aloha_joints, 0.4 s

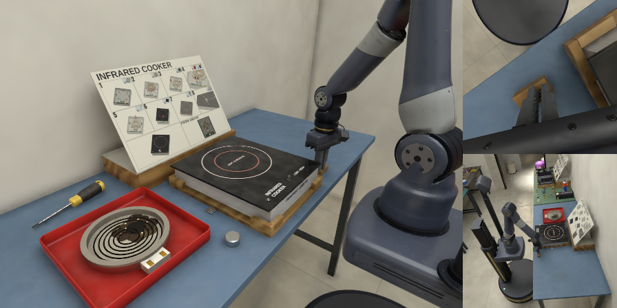R joints 17 23 122 0 36 0, 331 -82 18, -1 0 -100, 29 96 0, 8. Torso joints 461. Base. Camera 41 719 466, 57 -69 -45, -77 -63 0
[0.295, 0.395, 2.121, 0.003, 0.634, 0.001, 0.07, 0.461, 0.000, 0.000, 0.000]

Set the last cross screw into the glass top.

[0.296, 0.318, 2.105, 0.008, 0.720, -0.204, 0.00, 0.461, 0.000, 0.000, 0.000]
